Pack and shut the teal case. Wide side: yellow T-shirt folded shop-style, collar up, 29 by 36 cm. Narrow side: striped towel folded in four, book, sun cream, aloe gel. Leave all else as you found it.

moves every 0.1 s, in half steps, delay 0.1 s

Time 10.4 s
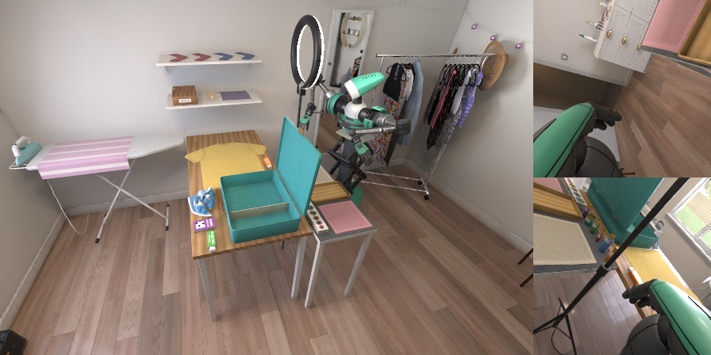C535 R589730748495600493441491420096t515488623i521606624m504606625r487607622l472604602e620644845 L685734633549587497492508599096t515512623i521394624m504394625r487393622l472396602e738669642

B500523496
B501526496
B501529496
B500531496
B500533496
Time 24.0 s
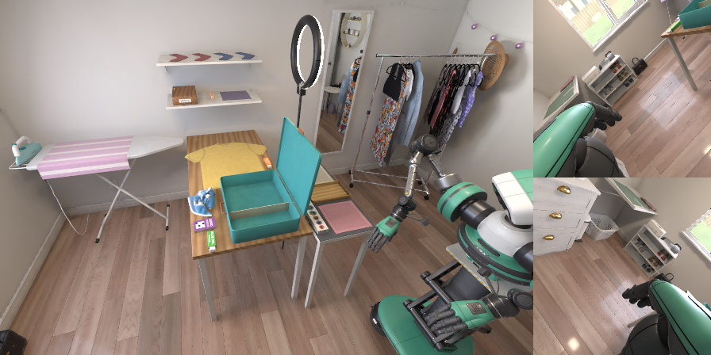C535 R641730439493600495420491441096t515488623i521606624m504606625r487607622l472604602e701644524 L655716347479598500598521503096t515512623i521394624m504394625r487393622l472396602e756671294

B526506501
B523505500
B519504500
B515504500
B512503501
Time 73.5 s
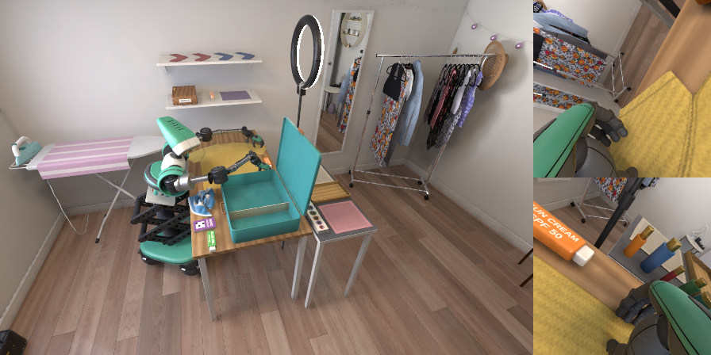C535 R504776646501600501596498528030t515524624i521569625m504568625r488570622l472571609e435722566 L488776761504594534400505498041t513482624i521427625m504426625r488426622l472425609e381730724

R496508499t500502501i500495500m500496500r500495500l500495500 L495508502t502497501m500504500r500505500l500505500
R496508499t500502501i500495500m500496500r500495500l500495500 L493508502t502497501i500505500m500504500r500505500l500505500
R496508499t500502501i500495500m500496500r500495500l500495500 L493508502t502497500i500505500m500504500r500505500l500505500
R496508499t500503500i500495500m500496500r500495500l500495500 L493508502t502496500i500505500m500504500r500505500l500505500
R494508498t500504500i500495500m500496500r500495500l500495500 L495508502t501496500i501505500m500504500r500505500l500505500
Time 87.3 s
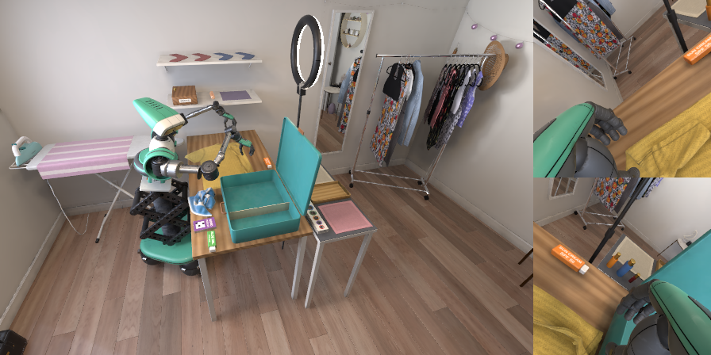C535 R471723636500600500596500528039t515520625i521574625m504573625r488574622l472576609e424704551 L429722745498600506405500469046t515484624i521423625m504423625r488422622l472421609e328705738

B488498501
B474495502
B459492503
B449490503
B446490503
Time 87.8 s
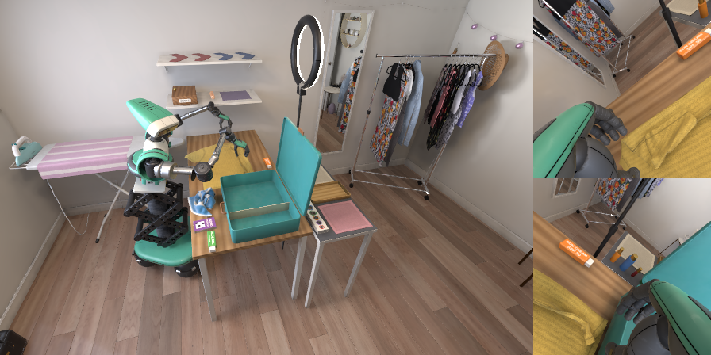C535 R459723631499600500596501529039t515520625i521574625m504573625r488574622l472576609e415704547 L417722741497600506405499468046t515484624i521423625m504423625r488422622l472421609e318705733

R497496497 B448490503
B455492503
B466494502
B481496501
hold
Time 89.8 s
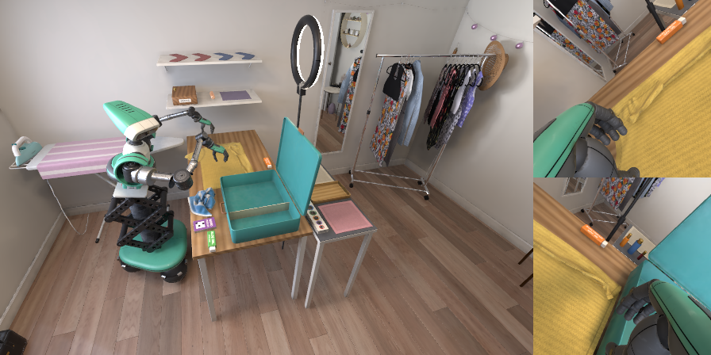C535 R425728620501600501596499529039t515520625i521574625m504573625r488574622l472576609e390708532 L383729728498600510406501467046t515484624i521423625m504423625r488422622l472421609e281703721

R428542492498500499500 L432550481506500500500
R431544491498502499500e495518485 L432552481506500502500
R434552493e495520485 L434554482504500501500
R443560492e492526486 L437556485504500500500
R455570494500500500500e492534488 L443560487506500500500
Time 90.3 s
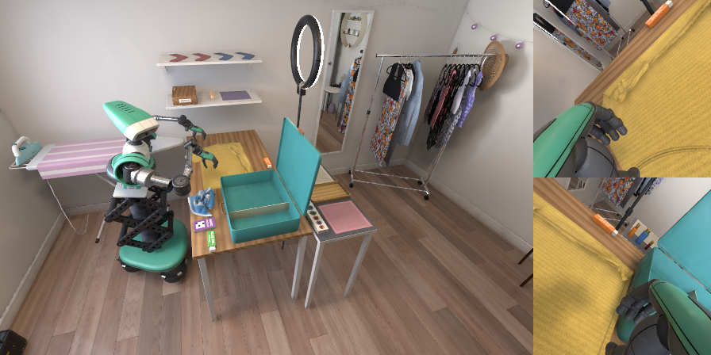C535 R407741618502600501596498528039t515520625i521574625m504573625r488574622l472576609e388714527 L365743723498599515406503467046t515484624i521423625m504423625r488422622l472421609e259694715

R465576496e490534488 L449566487506500502500
R478580496 L460572492
R488576498 L473572498502500501500e491500495
R493568497 L481566499504500501500
R494556498 L487556500
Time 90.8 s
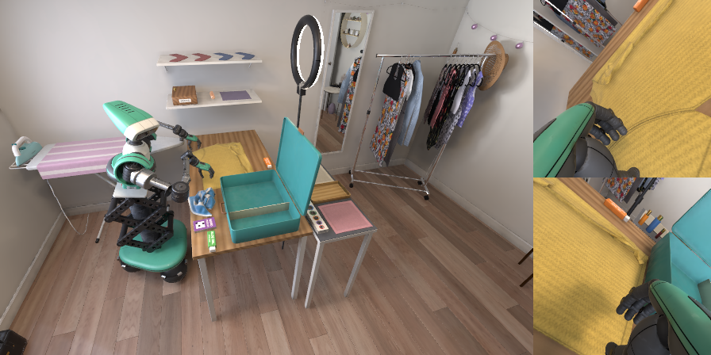C535 R400762616502600501596498528039t515520625i521574625m504573625r488574622l472576609e385723524 L353762721497598519406504467046t515484624i521423625m504423625r488422622l472421609e250689710

R494542498 L491544501502500501500
R496532499 L493532502
R498516499 L496516500
hold
hold
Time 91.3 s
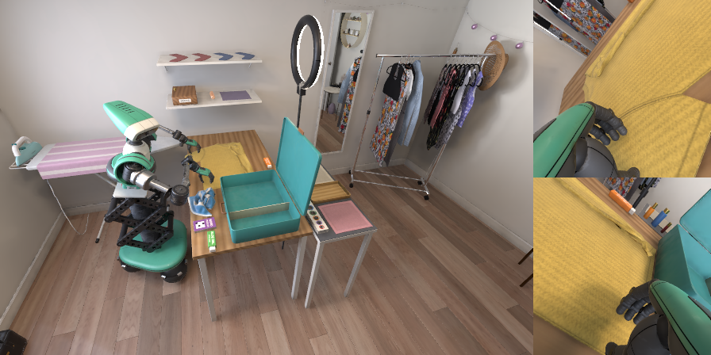C535 R398771616502600501596498528039t515520625i521574625m504573625r488574622l472576609e383728523 L351771721497598520406504467046t515484624i521423625m504423625r488422622l472421609e252690711

R501500498
hold
R500502500 L500502500
R500506500 L500506500
R502510501 L500510500
R502512501 L500512500
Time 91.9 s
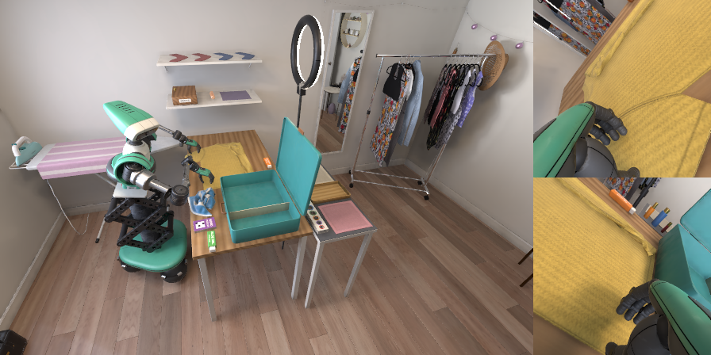C535 R399772616502600501596498528039t515520625i521574625m504573625r488574622l472576609e383729523 L351772721497598520406503467046t515484624i521423625m504423625r488422622l472421609e252690711

R500514500e501498503 L498514499
R500514500 L498514499
R502512501499500502500 L500514500
R502514501 L500512500
R500510500 L500510500
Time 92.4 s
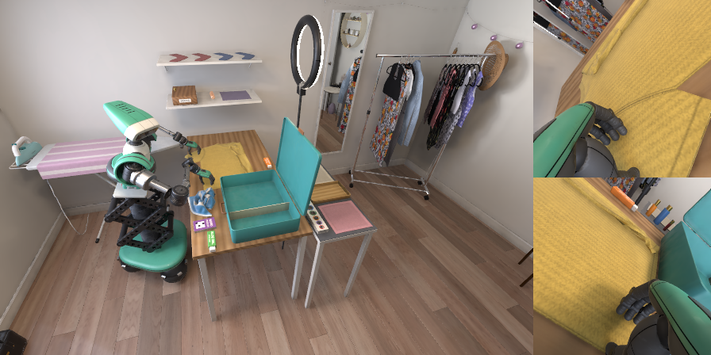C535 R399775616501600500596499528039t515520625i521574625m504573625r488574622l472576609e383729523 L351775721497598520405503467046t515484624i521423625m504423625r488422622l472421609e253691712

R500506500 L498510499
R500508500 Lt500499501
Ri500499500
Lt501500501
hold
Rt500503500i500498500m500498500r500497500l500497500 Lt501497500i500502500m500502500r500503500l500502500
R504508501t500505500i500495500m500495500r500495500l500494500 L503510503t501495500i500505500m500505500r500505500l500504500
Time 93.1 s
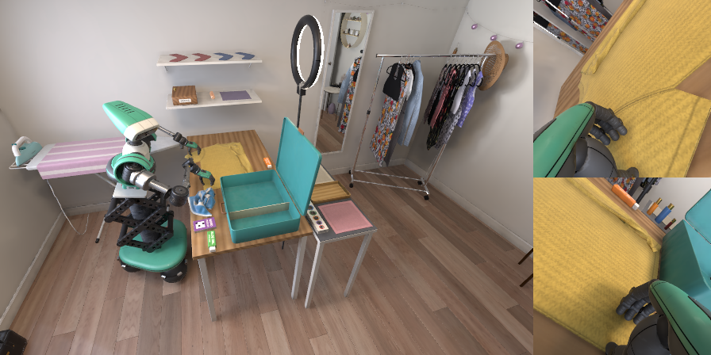C535 R399776616501600501596499528039t515520625i521574625m504573625r488574622l472576609e383730523 L351776721496598521406503467046t514483624i521423625m504423625r488423622l472421609e254692712

R506508502r500495500 L505510504r500505500l500504500
R507508503t500506500i500495500m500495500r500495500l500495500 L507508505i500505500m500505500r500505500l500505500
R508508501t500506500i500495500m500495500r500495500l500495500 L507508505t502495500i500505500m500505500r500505500l500505500
R508508501t500506500i500495500m500496500r500495500l500495500 L507508505t502494500m500505500r500505500l500505500
R507508503t500506499i500495500m500495500r500495500l500495500 L507508505i500505500m500505500r500505500l500505500
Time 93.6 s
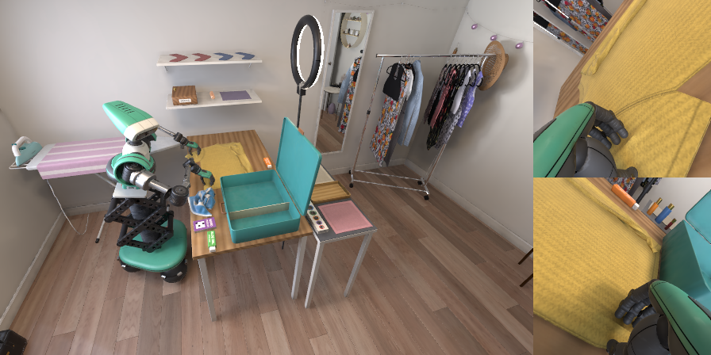C535 R400776616501600501596499528028t515524625i521567625m504566625r488566622l472567609e383729523 L352776721496598521405503468038t513482625i521428625m504431625r488431622l472428609e255692713

R507508503t500507499i500495500m500496500r500495500l500495500 L507508505t502494500i500505500m500505500r500505500l500505500
R507508503i500495500m500496500r500495500l500495500 L507508505t502493500i500505500m500505500r500505500l500505500
R506506502t500505500i500495500m500496500r500494500l501495500 L507508505t502493500i500505500m500505500r500505500l500505500
R506506502t500504500i500495500m500496500r500494500l501495500 L507508505t502493500i500505500m500505500r500505500l500506500
R506506502t500504500i500495500m500496500r500494500l500495500 L507508505t502492499i500504500m500505500r500505500l500506500
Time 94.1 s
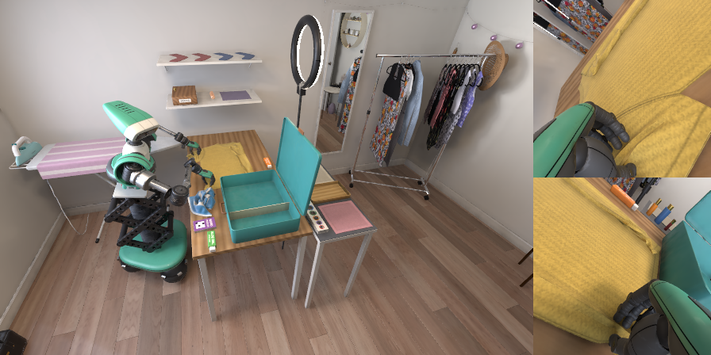C535 R402776617501600501596499528014t515531624i521559625m504559625r488558622l472559609e383729523 L354776722497598521405504468025t513477625i521436625m504438625r488439622l472436609e256693713

R506506502t500505500i500495500m500496501r500494500l500495500 L507508505t502492499i500504500m500505500r500506500l500506500
R506506502t500505500i500494500m500496501r500494500l500495500 L507508505t502493500i501504500m500505500r500506500l500506500
R504506501t500506500i500494500m500496500r500494499l500495500 L505508504t502495500i501503500m500505500r500506500l501506500
Rt500506500i500494499m500495500l500496500 L505508504t501495500i500503501m500505500r500506500l501506500
Rt500507499i500494498m500495500 L505508504t501494500i500503501m500505500r500506500l500506500
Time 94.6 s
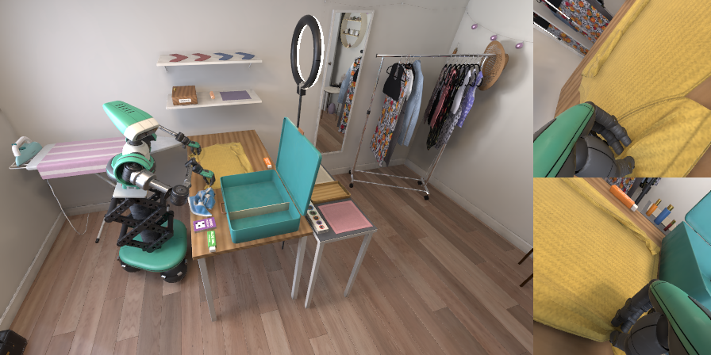C535 R403776617501600501596498528003t515535625i521552626m504553625r488548622l472551609e383729524 L356776723497598521405504468009t514468625i521443625m504446625r487448622l472446610e257694714

R502508501t500503499m500495500r500499500 Lt501494500i500503501m500505500
Rt501513496i499493498m500497498 Lt501494500i500504500m500505500
Rt503529489i498486494m501494496 L499508502t501493500i500505500
Rt505542479i497479490m501491494 Lt501492499i500506499
Rt506543476i495478489m501489494 Lt502487496i500506498m500505498
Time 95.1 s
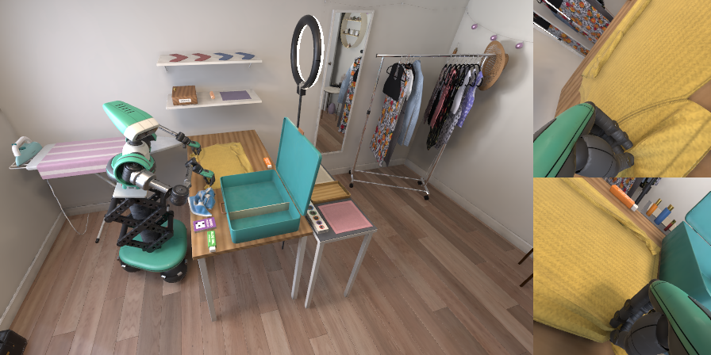C535 R403776617501600501596499528000t515537625i524549625m504551625r488547622l472549609e383729524 L357776723497598521405504468000t514464626i521448626m504451627r487453622l472451610e258694714

Rt506542476 Lt503471488i499514494m501509495
Rt507542476i496476488m503488494 Lt506459478i498521489m502512492
Rt508543476 Lt506457475i497523488m502513492
Lt506458476
hold
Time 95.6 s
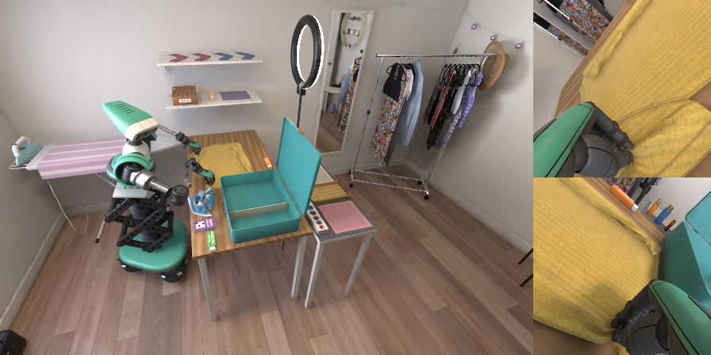C535 R403776617501600501596499528000t513538625i522550625m504551625r488547622l472549609e383729524 L357776723497598521405504468000t515461625i521449626m503453625r487453622l472451610e258694714

Rm501487493
hold
hold
hold
hold
R500504500 L501502503
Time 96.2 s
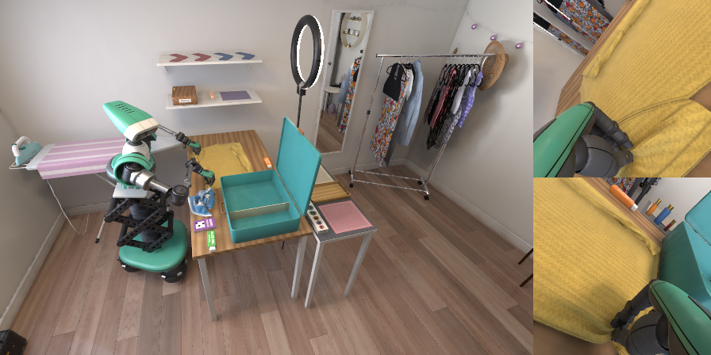C535 R403776617501600501596499528000t514538625i522550625m508551626r488547622l472549609e383729524 L357776723497598521405504468000t515461625i521449626m503453625r487453622l472451610e258694714

R502500501 L504494501
R504496501 L506484502
R504490501499500502500 L507474503
R506486502 L509470503499502502500
R507484503499500502500 L514468503
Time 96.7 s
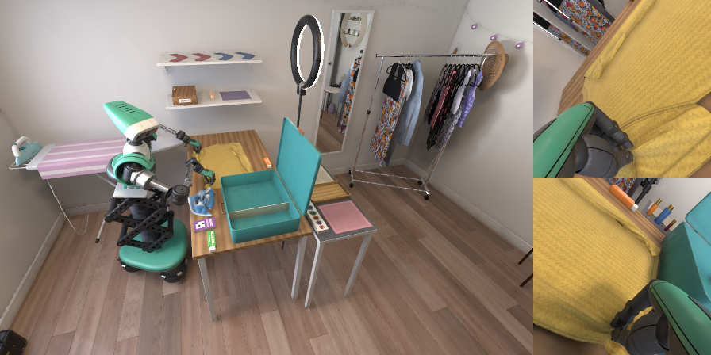C535 R404775618500600500596500528000t514538625i522550625m508551626r488547622l472549609e384729524 L358772724497598520405503468000t515461625i521448626m503453625r487453622l472451610e257694714

R510482502 L518464504497500501500
R512482502499500502500 L523462507497500501500
R516482504499500504500 L527460508497502503500
R518482504499500504500 L529460509
R518482504500500504500 L534462511497502501500
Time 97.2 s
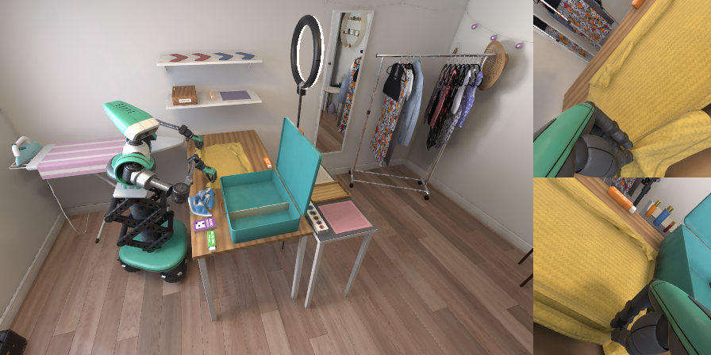C535 R408770619498600499596502528000t514538625i522550626m508551626r488547622l472549609e385727525 L364762725495598518405501469000t515461625i521448626m503453625r487453622l472451610e260695715

R519484505500500504500 L538464512497504503500
R521484506499500504500e507484511 L540468513497504503500
R521486506499500504500 L542472513497504503500
R521490506498500506500 L544476514497504503500
R524492505498500506500 L546482513497504503500
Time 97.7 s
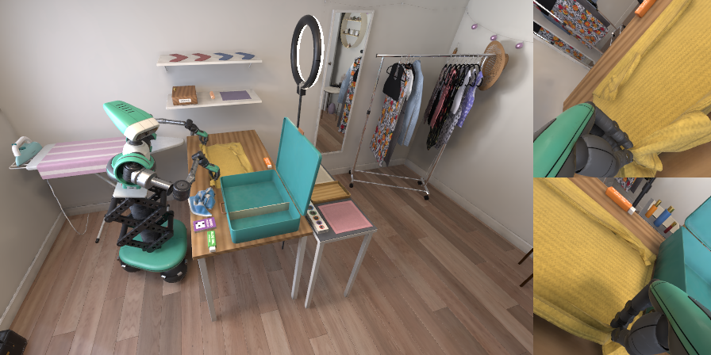C535 R413766620494600498596507528000t514538625i522550626m508551626r488547622l472549609e386724528 L375753729493599515404497472000t515461625i521448626m503453625r487453622l472451610e269700719

R526492505499500504500 L550486514497502503500
R525494507500500504500 L550494514497502503500
R523498507500500506500 L550500514497504503500
R526500505498500506500 L548506514497504503500
R525502507498500506500 L548512514497504503500e554514499
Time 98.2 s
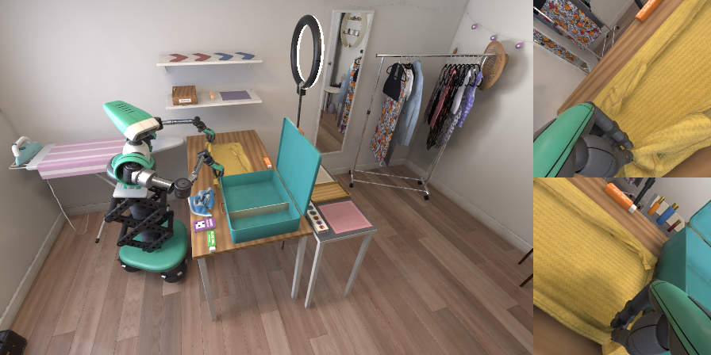C535 R420765622488599497595512528000t514538625i522550626m508551626r488547622l472549609e387722531 L388751732489599511403492475000t515461625i521448626m503453625r487453622l472451610e284707721

R525506507 L546518515497504503500
R524508505499500504500 L544522514497504501500
R522510504498500506500 L540530513497502501500
R521510506 L536532511497502503500
R518514504499500502500 L531534509
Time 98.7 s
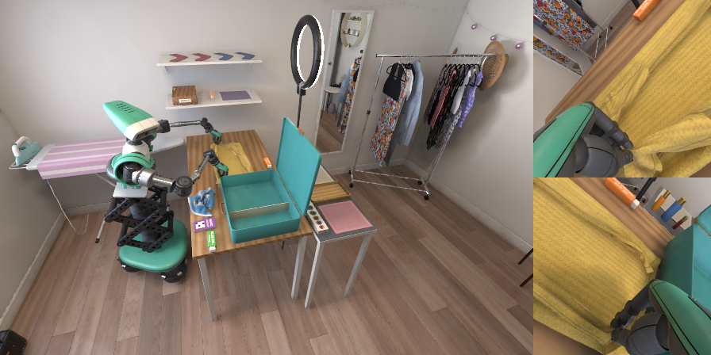C535 R426767623484599495595517528000t514538625i522550626m508551626r488547622l472549609e388722536 L400758736487599508403489479000t515461625i521448626m503453626r487453622l472451610e298711720

R514514503499500504500 L525534507499502502500
R512514502 L519532505
R509512503 L518530504498502499500
R507512503499500502500 L514528503
R508512501 L510524502
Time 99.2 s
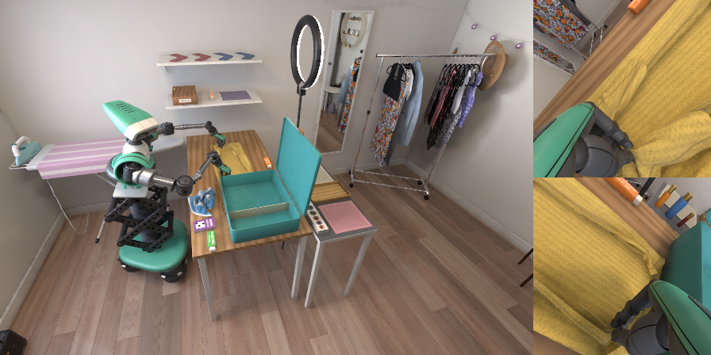C535 R430770625482598494594519527000t514538625i522550626m508551626r488547622l472549609e387723539 L406767738485599506403487481000t515461625i521448626m503453626r487453622l472451610e306715717

R504510500 L506522502500500500500
R503508499 L504518501
R502506501 L504512501
L502506501500500500500
hold
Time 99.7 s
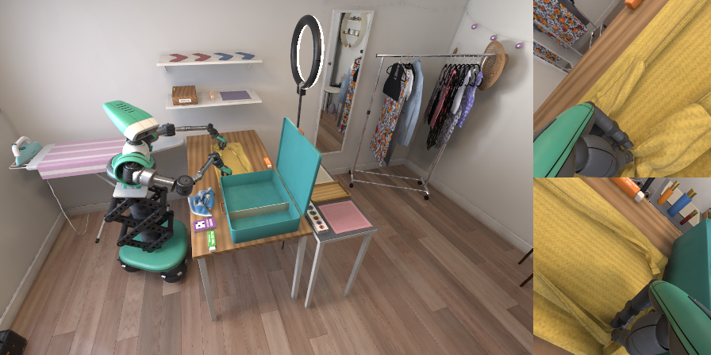C535 R431773625481598494594520527000t514538625i522550626m508551626r488547622l472549609e387724540 L408772738485599506403487481000t515461625i521448626m503453626r487453622l472451610e309717716

hold
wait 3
R500502500 L504500501
R502502501 L506502502
R502502501 L506502500
R503500499 L506502500
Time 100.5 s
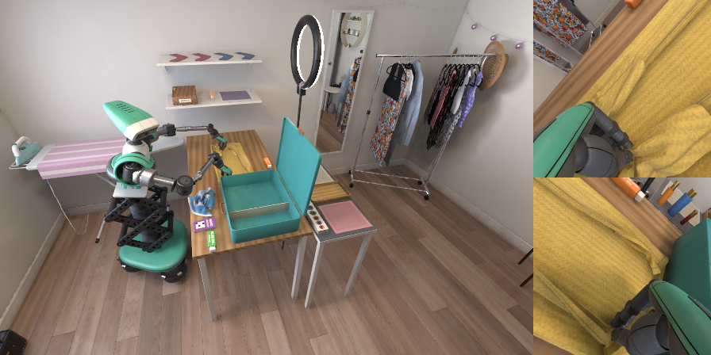C535 R431773625481598494594520527000t514538625i522550626m508551626r488547622l472549609e387724540 L408772739485599506403486481000t515461625i521448626m503453626r487453622l472451610e310718716

hold
R500500500
R500500500
L500500500
hold
Rt507542477m497487494 Lt506460477m502511493
R502498501t505530486i498487494m496494496r499506501l499505501 L502498501t504472486i499514494m501503497r499494500l499494501
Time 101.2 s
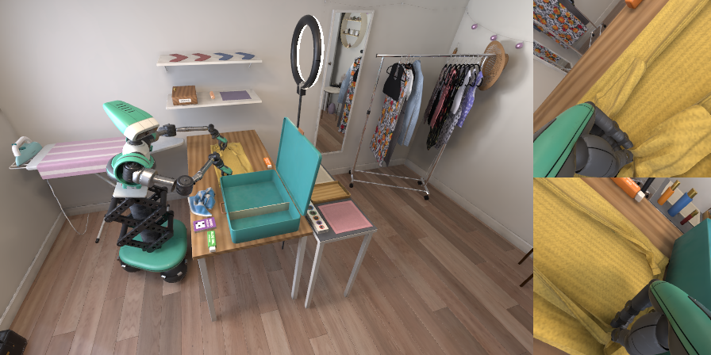C535 R431773625481598494594520527000t514538625i522550626m508551626r488547622l472549609e387724540 L409773739485599506403486481000t515461625i521448626m503453626r487453622l472451610e311718715

R504498501t503505497i499505499m498510499r499514501l498513501 L504496501t501497496i500495499m500488500r500487501l498484501
R506496502t503485500i500520500m501515500r499522500l500519500 L504496500t500516500i499483500m500475502r500475502l500480500
R506496500t503481500i499520500m501518500r500515500l501519499 L504498500t500521501i498482500m501480500r500483500
R504496500t501481500i500517499m500513500r501509499l503509499 L504496501t500519501i499484499m501488499r501490498
R504498501t500493500i500506500m500506500r501505500l501506500 L504496501t500507500i500494499r500497498l501494499
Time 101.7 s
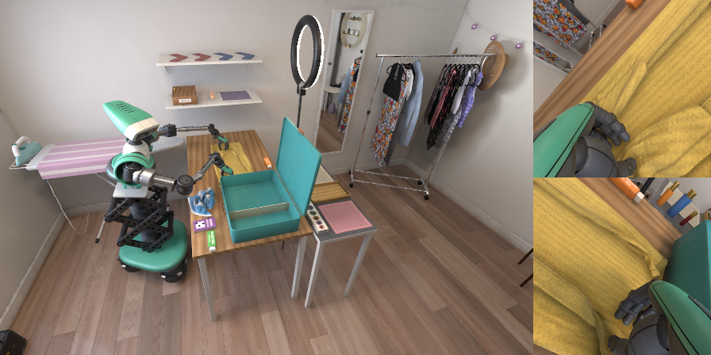C535 R433773625481598494594520527029t515525624i521569626m504568625r487568622l472571609e387724541 L410772739485599506403486481029t515475624i521432626m504430626r487430623l472431610e312718715

R504498501i500501500 L504496500i500499500
R506494502r500502500 L504494500r500499500
R504484501t500501500 L502480501
R502470501e506482500 L502464501
R502454501e508474501 L503444499e505478504
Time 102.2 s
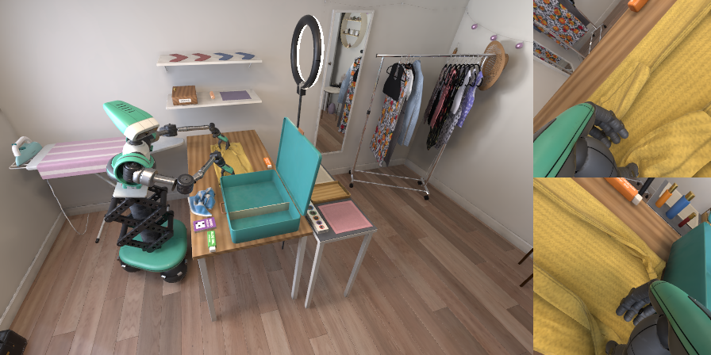C535 R434771626481598494594520527035t515522624i521572625m504572625r487572622l472574610e388723542 L411769739485599506403486481035t515478624i521429626m504428625r488428621l472426609e313717715

R501442498 L505430493e507472503
R491432495500498500500 L510426472499500497500
R479430488499496497500 L514432445497498497500
R463436480496494492500 L517446425498498495500
R450444475496492488500 L519460413498498493500
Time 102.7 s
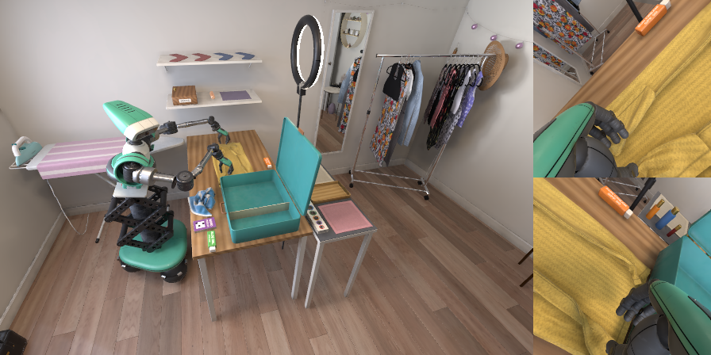C535 R431754624483598493594518529035t515522624i521572625m504572625r487572622l472574610e389716540 L414751731487599505403488480035t515478624i521429626m504428625r488428621l472426609e314712715

R442452472496492488500 L521466410498498493500
R440456471495490490500 L519466409496498494500
R439456469493490489500 L520466407496496494500e520492492
R439458469494490487500e497478467 L519468409498496493500e522490491
R439460469496490488500 L520468411498498493500e526494488
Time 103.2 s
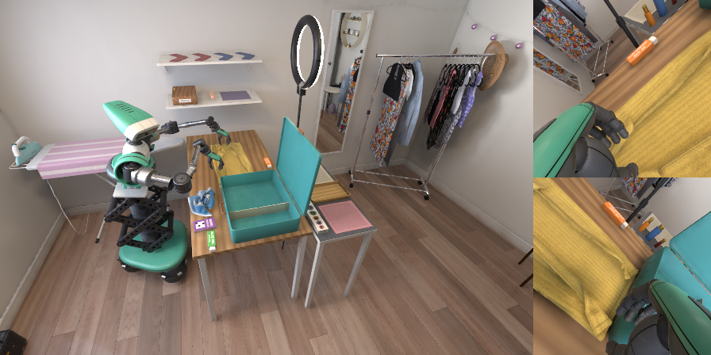C535 R416741616496599488593508536035t515522624i521572625m504572625r487572622l472574610e389712530 L420742706494600502403494478035t515478624i521429626m504428625r488428621l472426609e317711714

R442460472495492490500 L519470415496498494500e529496485
R450466475495494492500 L516474427496498494500
R458472480496494492500 L513476441498498495500
R467478486498494495500 L509482452
R476482489497496497500 L506488466499500497500
